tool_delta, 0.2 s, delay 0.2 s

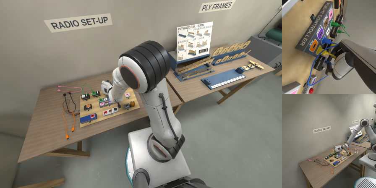R -252 658 564, 15 50 85, -99 11 10, 0, tips 19 50 157, 27 76 157, 9 64 89, -14 62 79, -31 60 72. Base. Camera 715, 0 81 59, 100 0 0

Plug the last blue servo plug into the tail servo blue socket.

R502500500509501505500t508529483i504477485m500500499r500500500l501500500 B500500500
